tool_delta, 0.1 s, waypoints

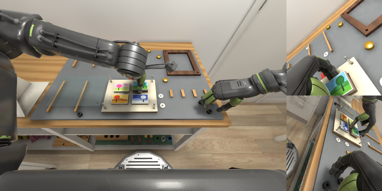R 261 358 203, 0 100 -1, -96 0 27, 28, tips 15 25 125, 23 69 126, 7 68 125, -10 41 66, -21 39 60. L -14 357 317, -1 100 -1, 0 -1 -100, 41, tips 15 -18 124, 23 -75 125, 6 -75 125, -10 -42 56, -22 -41 51. Base. Head 0 54. Camera 409, 0 81 59, 100 0 0

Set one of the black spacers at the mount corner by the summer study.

R498497511500500500501t500500500i500500500r500500500l501500499 L501500502500500500486t501488498i499507499m501506499r500500500l500500500 B500500500 E501500
